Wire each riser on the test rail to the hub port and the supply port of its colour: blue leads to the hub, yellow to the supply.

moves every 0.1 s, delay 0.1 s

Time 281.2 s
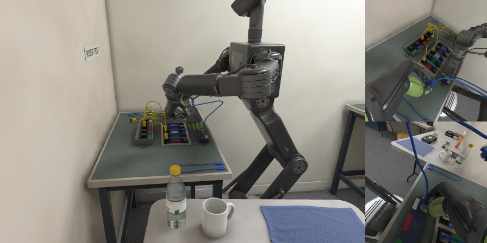C520 R523626543532595505511502401000t516539624i517558625m507545562r490543556l478542551e520586638 L500588504560568542578463449012t513469625i524443626m507441625r490457556l478458551e553538430

R500501501
Lt504485495m499506497
hold
hold
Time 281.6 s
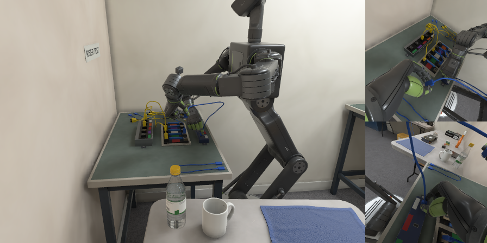C520 R523626543532595505511502401000t516539624i517558625m507545562r490543556l478542551e520587638 L500588504560568542578463449012t514469625i524443626m506441625r490457556l478458551e553538430

hold
hold
hold
hold
hold
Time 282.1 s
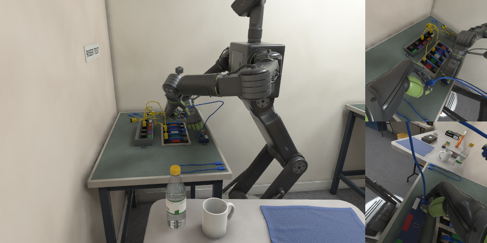C520 R523626543532595505511502401000t516539624i517558625m507545562r490543556l478542551e520587638 L500588504560568542578463449012t515469625i524443626m506441625r490457556l478458551e553538430

hold
hold
hold
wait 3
R501496502
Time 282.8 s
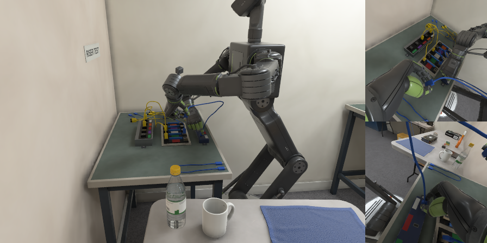C520 R523626543532595505511502401000t516539624i517558625m507545562r490543556l478542551e520587638 L500588504560568542578463449012t515469625i524443626m506441625r490457556l478458551e553538430

R501491501
R501484501
R501481501 Lt502485496m500505498
R500486501
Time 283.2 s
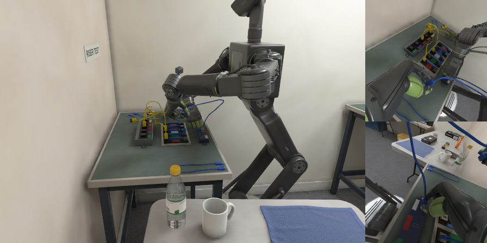C520 R523621543532595506511502401000t516539624i517558625m507545562r490543556l478542551e518585638 L500588504560568542578463449012t514469625i524443626m506441625r490457556l478458551e553538430

R501493501
hold
hold
hold
